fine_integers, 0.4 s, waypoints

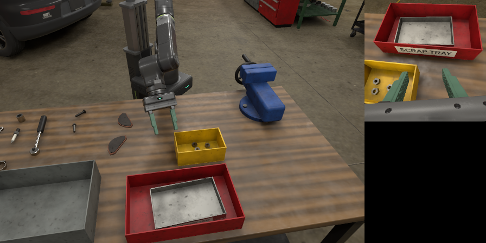R 487 -519 151, 57 -39 -72, -56 -83 0, 60. Camera 911 -994 738, -45 61 -66, 81 59 0
48719,-51900,15064,26070,-7941,10464,5983

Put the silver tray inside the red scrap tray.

45569,-46432,15408,26283,-7769,10414,5983
